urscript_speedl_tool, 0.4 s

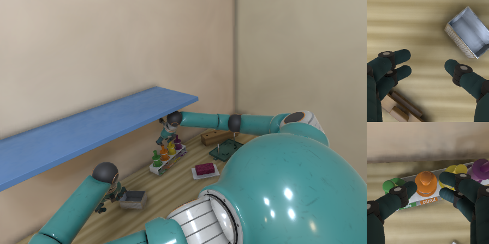R -175 574 921, -38 80 48, 75 -4 66, 28, tips 0 -23 145, 12 22 146, -12 22 147. L -352 582 535, -32 88 35, 78 3 63, 43, tips 0 30 145, 12 -30 147, -12 -29 147. Base. Camera 745, -5 45 89, 99 12 0

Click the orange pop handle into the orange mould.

speedl(in_tool([-0.154, 0.049, -0.135, 0.00, 0.00, 0.00]), a=5) # right
rq_move(198) # right
set_thumb([0.000, 0.000, 0.000]) # right
set_index([0.000, 0.000, 0.000]) # right
set_middle([0.000, 0.000, 0.000]) # right
speedl(in_tool([0.000, 0.000, 0.000, 0.00, 0.00, 0.00]), a=5) # left
rq_move(169) # left
set_thumb([0.000, 0.000, 0.000]) # left
set_index([0.000, 0.000, 0.000]) # left
set_middle([0.000, 0.000, 0.000]) # left
set_base([0.000, 0.000, 0.000])
